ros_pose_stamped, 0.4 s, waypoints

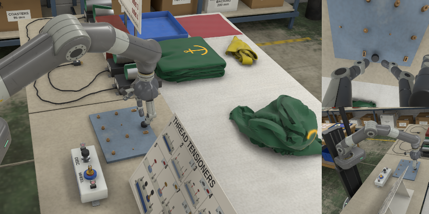R 570 426 937, 0 0 -100, -45 89 0, 32, tips 0 -29 176, 30 125 157, 0 27 178, -30 124 157. Base. Camera 604 -798 1872, 2 81 -59, 100 1 5
pose: {position: {x: 0.5703, y: 0.4257, z: 0.9368}, orientation: {x: 0.231, y: -0.973, z: 0.000, w: 0.001}}
gripper: {position: 0.0322}
thumb: {thumb_x: 0.0000, thumb_y: -0.0288, thumb_z: 0.1759}
index: {index_x: 0.0303, index_y: 0.1247, index_z: 0.1569}
middle: {middle_x: 0.0000, middle_y: 0.0267, middle_z: 0.1784}
ring: {ring_x: -0.0303, ring_y: 0.1244, ring_z: 0.1567}
base: {forward: 0.0000, left: 0.0000, turn_left: 0.000}

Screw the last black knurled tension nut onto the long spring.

pose: {position: {x: 0.5706, y: 0.4253, z: 0.9117}, orientation: {x: 0.230, y: -0.973, z: 0.000, w: 0.001}}
gripper: {position: 0.0323}
thumb: {thumb_x: 0.0000, thumb_y: -0.0281, thumb_z: 0.1758}
index: {index_x: 0.0303, index_y: 0.1246, index_z: 0.1575}
middle: {middle_x: 0.0000, middle_y: 0.0268, middle_z: 0.1784}
ring: {ring_x: -0.0303, ring_y: 0.1242, ring_z: 0.1570}
base: {forward: 0.0001, left: 0.0000, turn_left: 0.000}
